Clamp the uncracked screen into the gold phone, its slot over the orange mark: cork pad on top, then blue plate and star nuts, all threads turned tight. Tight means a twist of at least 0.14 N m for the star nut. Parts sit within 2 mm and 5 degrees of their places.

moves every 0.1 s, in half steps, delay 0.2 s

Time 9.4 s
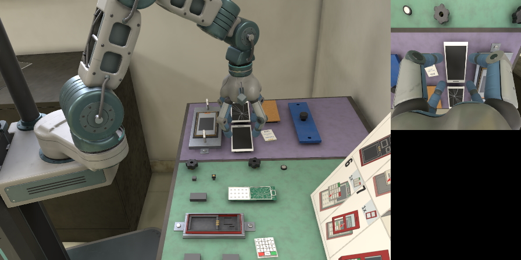C534 R519632447500600500435500576083t500449657i551500657m500551657r449500657e467526419

R500528500
R500520500
hold
hold
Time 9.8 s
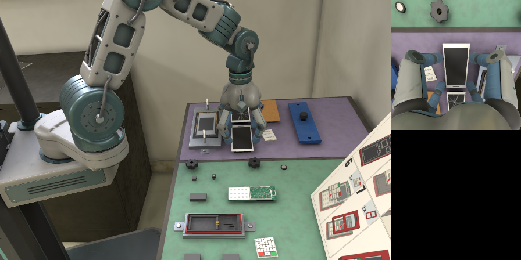C534 R520638447500600499435501576084t500448657i551500657m500551657r449500657e470528421

hold
hold
Rt500506500i494500500m500494500r506500500
R498500500t500512500i488500500m500488500r512500500
Rt500505500i496500500m500496500r504500500
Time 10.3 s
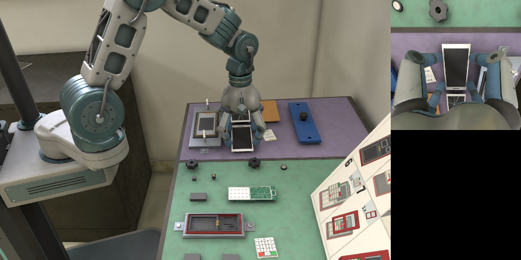C534 R520638447500600499435501576082t500449657i551500657m500551657r449500657e470528421

Rt500503499i494500499m500494499r506500499
Rt500506498i490500497m500490497r510500497
Rt500508498i487500497m500487497r513500497
R500494500
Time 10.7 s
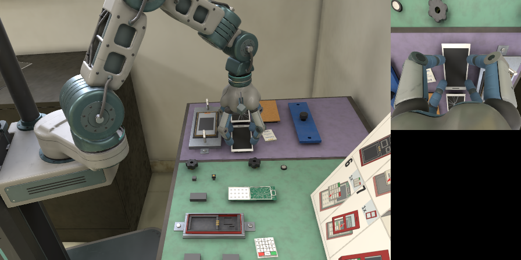C534 R519638447500600499435501576071t500455657i545500657m500545657r455500657e469528421

R500484500
R500470500502500501500
R497456503
R482442512
